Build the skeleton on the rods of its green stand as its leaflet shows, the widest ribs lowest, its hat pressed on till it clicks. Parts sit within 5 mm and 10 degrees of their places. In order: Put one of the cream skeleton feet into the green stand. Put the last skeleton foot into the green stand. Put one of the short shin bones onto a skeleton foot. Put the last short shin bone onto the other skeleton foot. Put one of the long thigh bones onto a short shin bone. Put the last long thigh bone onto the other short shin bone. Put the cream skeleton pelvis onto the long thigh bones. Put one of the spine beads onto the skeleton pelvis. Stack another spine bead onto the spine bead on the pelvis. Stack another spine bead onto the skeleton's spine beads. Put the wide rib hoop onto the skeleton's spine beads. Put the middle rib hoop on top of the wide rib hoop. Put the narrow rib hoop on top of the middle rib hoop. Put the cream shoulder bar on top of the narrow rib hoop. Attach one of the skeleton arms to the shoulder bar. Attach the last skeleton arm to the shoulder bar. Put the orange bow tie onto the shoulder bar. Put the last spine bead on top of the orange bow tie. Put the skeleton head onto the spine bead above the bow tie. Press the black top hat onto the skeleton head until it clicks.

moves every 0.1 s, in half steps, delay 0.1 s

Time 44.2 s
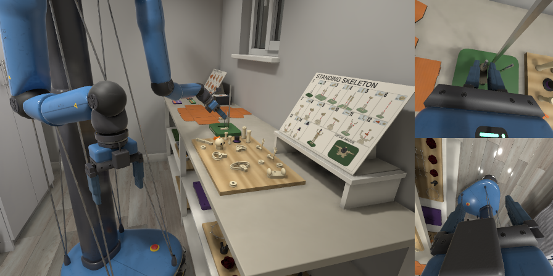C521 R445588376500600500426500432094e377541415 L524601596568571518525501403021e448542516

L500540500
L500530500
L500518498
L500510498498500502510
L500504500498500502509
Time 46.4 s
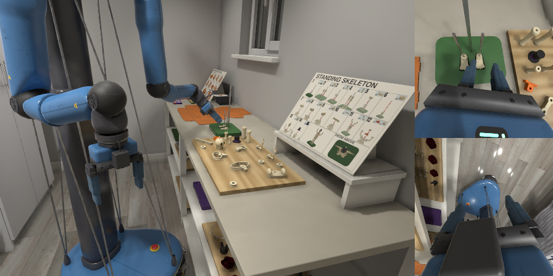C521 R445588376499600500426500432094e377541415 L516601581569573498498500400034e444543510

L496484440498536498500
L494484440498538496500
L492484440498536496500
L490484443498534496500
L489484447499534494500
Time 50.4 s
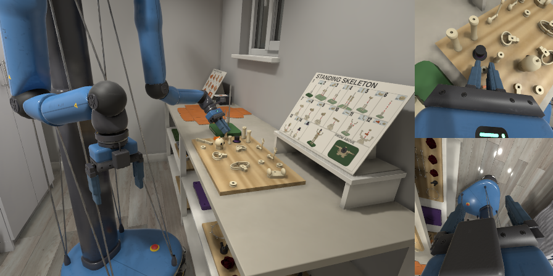C521 R445588376499600500426500432094e377541415 L524603544559568458442500419017e444543506

L511484535502462522500
L515492549504450524500
L517492555506442520500
L518486559509438513500
L518476561511438507500
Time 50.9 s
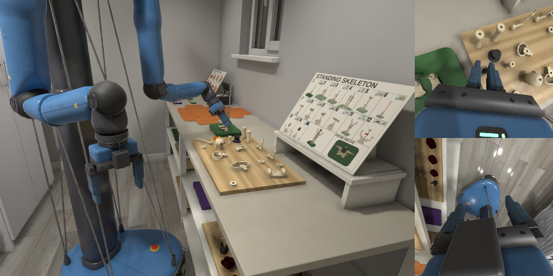C521 R445588376499600500426500432094e377541415 L527598554558579482476495403017e442543504

L518464561510438499500
L520454558509438491500
L521446552508444483500
L519442546508450479500
L510448541506462481500
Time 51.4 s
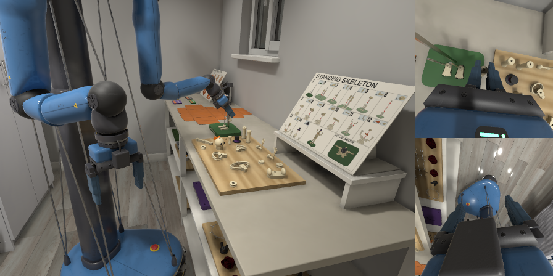C521 R445588376500600500426500432094e377541415 L533587570560577522532503405017e440543501

L504458538504472483500
L497474532503484490500
L492488525501492494500
L491496515502496498500
L495500507
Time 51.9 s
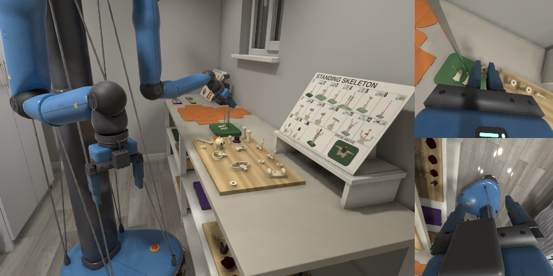C521 R445588376500600500426500432094e377541415 L533578580562568539554500416017e440543501

L498500502
hold
hold
L495500509
L489500515
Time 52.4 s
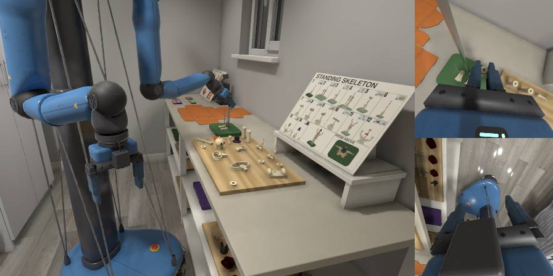C521 R445588376500600500426500432094e377541415 L533578581561568540554501416017e440543501

L484500522
L482500526
L484504524
L489508515
L495510509
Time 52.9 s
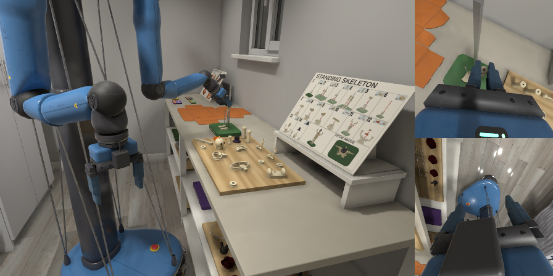C521 R445588376500600500426500432094e377541415 L529579587561568540554501416017e441543502

L498512502
L500510500
L500506500
hold
hold
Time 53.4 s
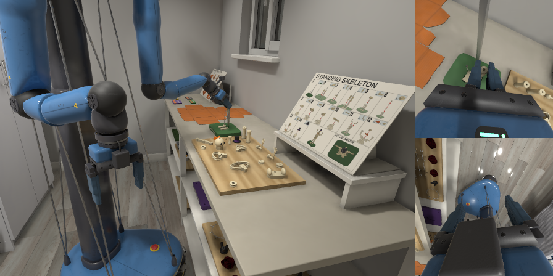C521 R445588376500600500426500432094e377541415 L528581587561568540554501416017e441543502

L500508500
L500518500
L500532500
L498544500
L498552500
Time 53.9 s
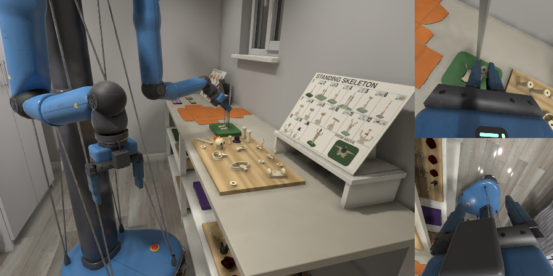C521 R445588376500600500426500432094e377541415 L528587587561568540554501416017e441543502

L500554500
L500552500
L500546498
L500534498
L500524500
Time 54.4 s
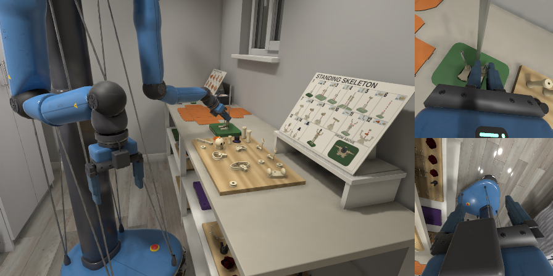C521 R445588376500600500426500432094e377541415 L528600587561568540554501416017e442543503

L498514500
L498508500498502500510
L500504500498502500509
L500500500500500500500
hold
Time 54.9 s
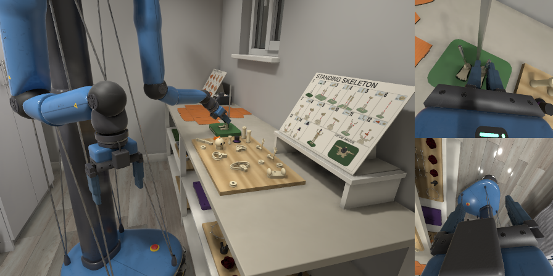C521 R445588376500600500426500432094e377541415 L528603587562568539553500415017e443543504

hold
hold
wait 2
L496494498
L489488493
L479476486
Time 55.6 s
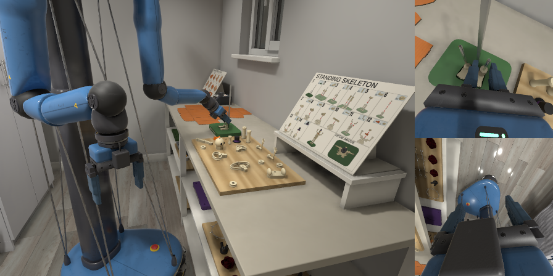C521 R445588376499600500426500432094e377541415 L528603587562568539554500416026e442543504

L472470479500502502500
L474480464497514508500
L481496452495530515509
L495512446494544517500
L504522441492554517500
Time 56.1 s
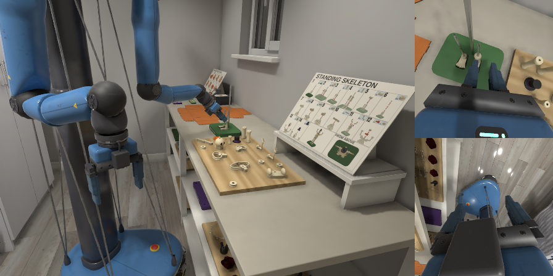C521 R445588376500600500426500432094e377541415 L521598577561574528540502408026e438543498

L506518439491558515500
L504512435493560511500
L502502436492562505500
L498496436492564499500
L496488438491562495500
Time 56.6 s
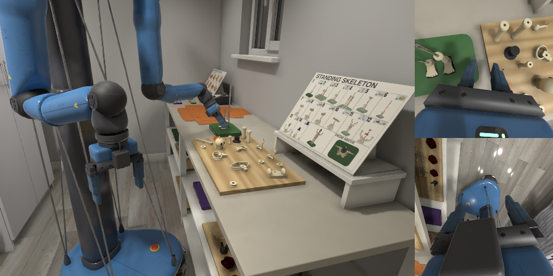C521 R445588376500600500426500432094e377541415 L522602560559580489485497401035e441543502

L494484440493562491500
L490480443493560487500
L489476447492556485500
L493480452494548484500
L498490460495538486500
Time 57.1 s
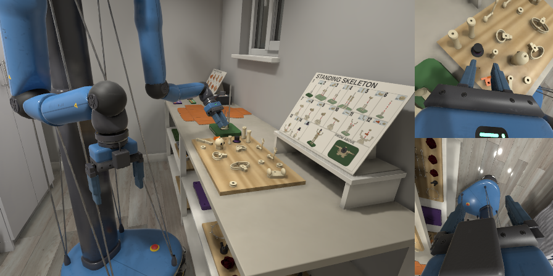C521 R445588376500600500426500432094e377541415 L520597544551573454435497424035e444543506

L503500470495524490500
L506506477497514494500
L505506487
L503504494
L502502498
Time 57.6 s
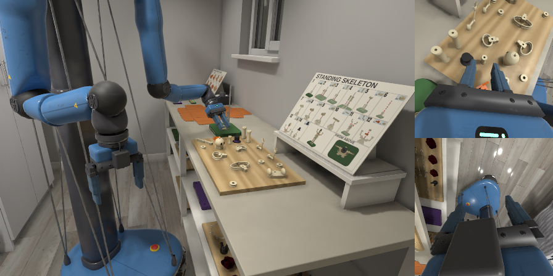C521 R445588376499600500426500432094e377541415 L521597538547568444423500436035e445543508

hold
hold
L504506496
L507512491
L512520483
L520528474
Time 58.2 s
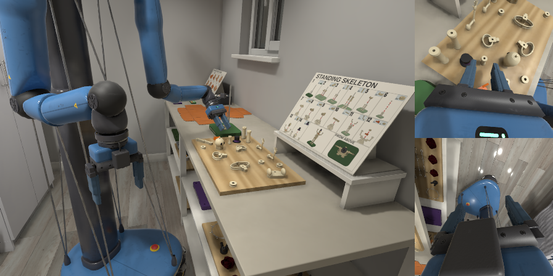C521 R445588376500600500426500432094e377541415 L522599537547568444423500436035e446543508

L521532472
L520528476
L516522480500500500500
L511514487
L505508493500500500500
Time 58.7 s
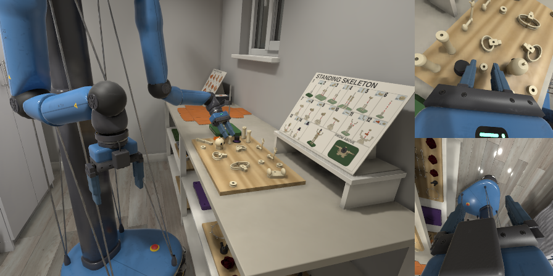C521 R445588376500600500426500432094e377541415 L527606530547568444423500436035e446543508

L504504496
hold
hold
L500500500500500500465
hold
hold
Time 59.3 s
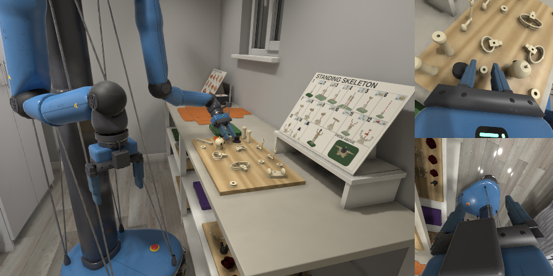C521 R445588376500600500426500432094e377541415 L528608529546568443423500436035e447543508

hold
hold
hold
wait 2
L500492500
L500482500
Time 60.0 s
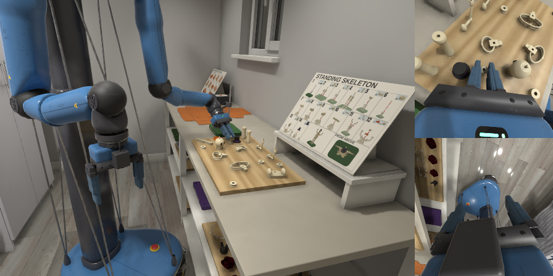C521 R445588376500600500426500432094e377541415 L528607529546568443423500436017e447543508

L498468500
L498458504
L500456524500492500500
L500456546500484500500
L499460568500478500500
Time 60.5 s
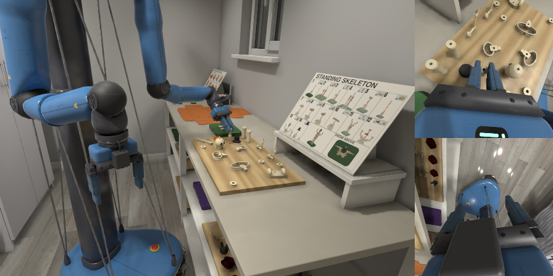C521 R445588376500600500426500432094e377541415 L528598533549568446426500433017e445543507

L496464585500474500500
L491466591500472500500
L487466592500472500500
L481468590500472500500
L476466589500472500500
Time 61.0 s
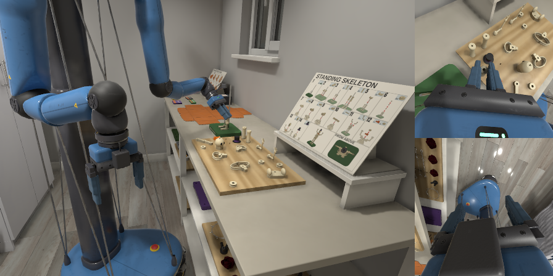C521 R445588376500600500426500432094e377541415 L525588556561568459445500417017e447543512

L470466587500472500500
L468466585502472500500
L469470577502474500500
L476478567500480500500
L491486557500486500500
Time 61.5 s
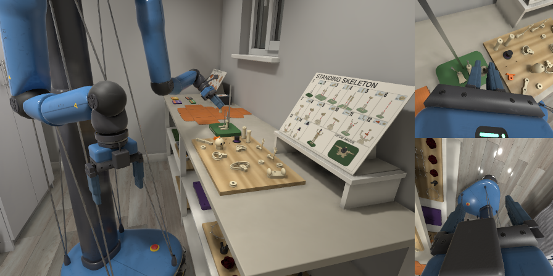C521 R445588376500600500426500432094e377541415 L517579579569568476468500405017e447542518

L505494548500490500500
L511498533
L512502519500498500500
L507502509
L505500506
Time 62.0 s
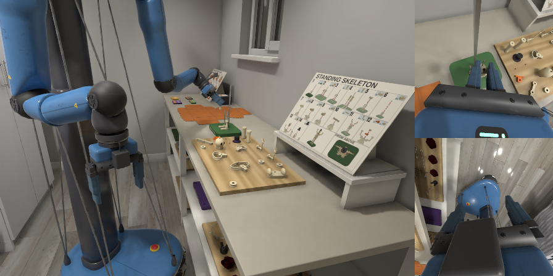C521 R445588376499600500426500432094e377541415 L519578589571568480474500404017e449540525

hold
hold
hold
L507500505
L515500515
L522500522
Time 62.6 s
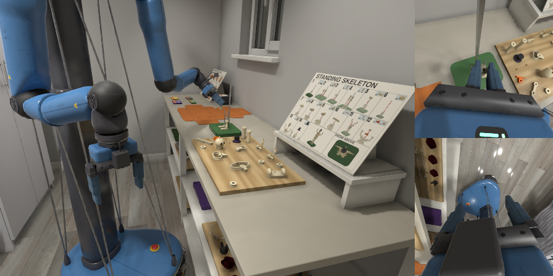C521 R445588376500600500426500432094e377541415 L520578590571568481474500404017e450540527

L524500524
L520502520
L516506517502498502500
L509510507
L502510502500500500500
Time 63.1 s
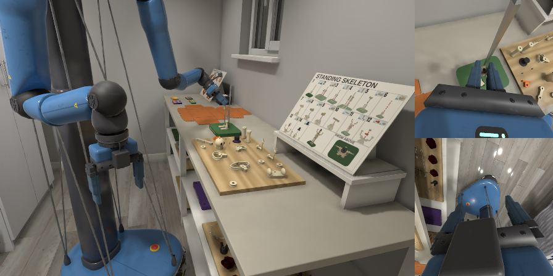C521 R445588377500600500426500432094e377541415 L525579596571568481474500403017e454537533

L498510500
L498508500
L500504500
hold
hold
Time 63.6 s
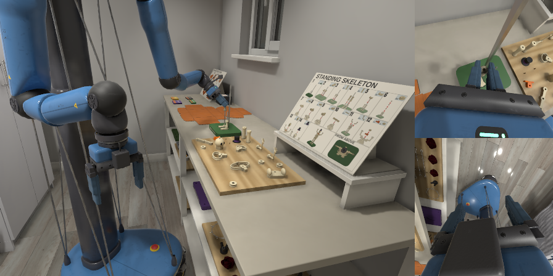C521 R445588376500600500426500432094e377541415 L526581596571568481474500403017e454537533

hold
L500508500
L500518500
L500532500
L500544500
L500552500
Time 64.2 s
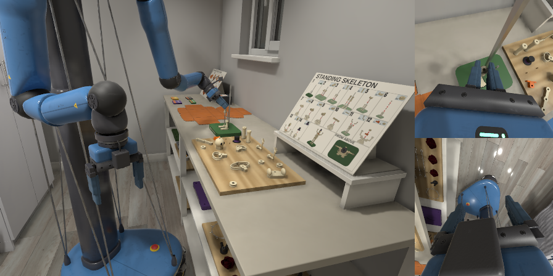C521 R445588376500600500426500432094e377541415 L526585596571568481474500403017e454537534

L498554500
L498552500
L500546500
L500534500
L500524500
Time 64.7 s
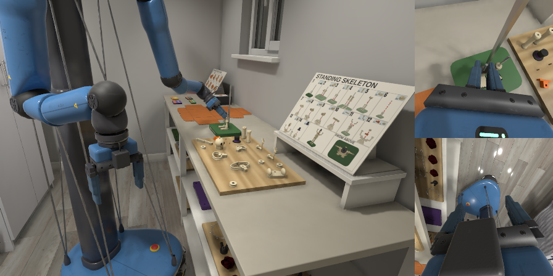C521 R445588376500600500426500432094e377541415 L526600596571568481474500403017e455536537

L500514500
L500508500500500500510
L500502500500500500509
hold
hold
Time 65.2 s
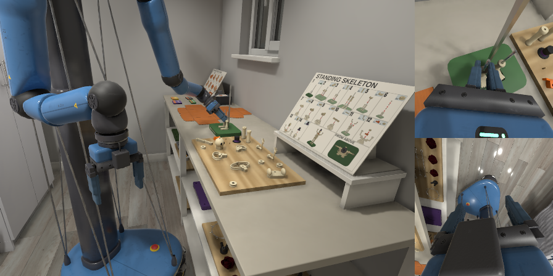C521 R445588376500600500426500432094e377541415 L526604596571568481474500403022e456535538

hold
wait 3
L492494501
L484486504
L473474509
L462464506
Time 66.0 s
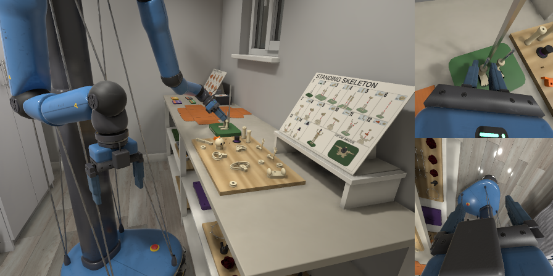C521 R445588376499600500426500432094e377541415 L524602596571568481474500403026e455535537

L454468486502500500500
L453474466504500502514
L462480443506500503500
L477484430506498503500
L513488422500492502500
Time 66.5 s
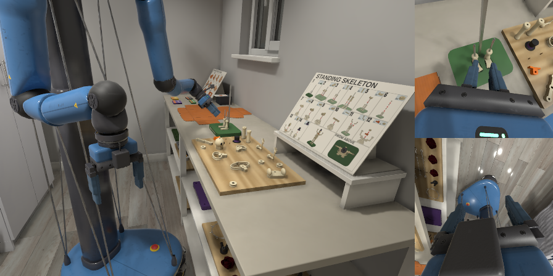C521 R445588377500600500426500432094e377541415 L513594590570570484474503403031e448540525

L549490421494486503500
L567494425492484503500
L571494427494484499500
L565488423496488496500
L553486423497492494500
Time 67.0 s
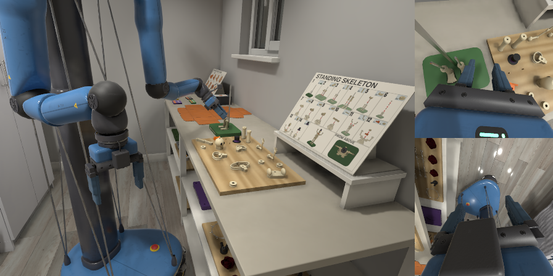C521 R445588376499600500426500432094e377541415 L525592569570571490486500401040e443543506

L544492433501496494500
L535500448502498496500
L527506469
L521510486500500498500
L514508497
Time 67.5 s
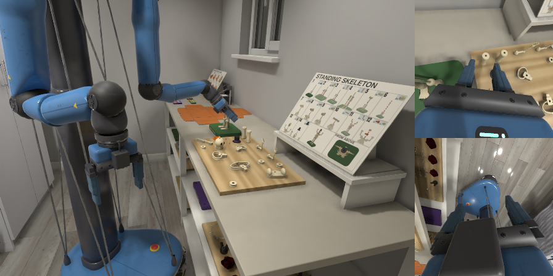C521 R445588376500600500426500432094e377541415 L536590553572569493491500400040e439543500

L508504499500500498500
L502502500
hold
hold
L504504500
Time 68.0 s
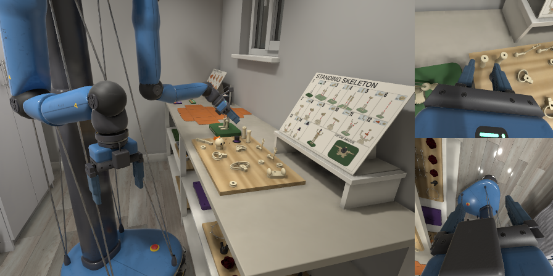C521 R445588376500600500426500432094e377541415 L538592553573568493491500400040e439543500

L512512497
L522520496
L530528495500500502500
L534530495
L532528497
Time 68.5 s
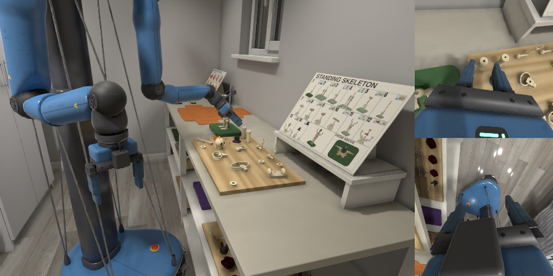C521 R445588376500600500426500432094e376541415 L542596552573568493491500400040e441543503

L524522498
L516516498
L508510499
L504502500
hold
